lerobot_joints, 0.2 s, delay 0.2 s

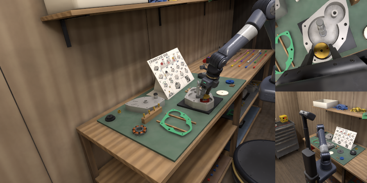R joints -59 46 76 -22 52 80, 391 430 98, 31 -5 -95, -15 -99 0, 53. Torso joints 529. Base. Camera 8 1362 581, 65 -65 -40, -74 -66 -13
{"j1.pos": -59.2, "j2.pos": 46.5, "j3.pos": 76.0, "j4.pos": -21.6, "j5.pos": 52.4, "j6.pos": 80.4, "grip.pos": 48, "t1.pos": 529.1, "forward.pos": 0.0, "left.pos": 0.0, "turn_left.pos": 0.0}

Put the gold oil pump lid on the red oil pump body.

{"j1.pos": -59.2, "j2.pos": 48.1, "j3.pos": 76.6, "j4.pos": -22.3, "j5.pos": 50.3, "j6.pos": 81.4, "grip.pos": 43, "t1.pos": 529.1, "forward.pos": 0.0, "left.pos": 0.1, "turn_left.pos": 0.0}
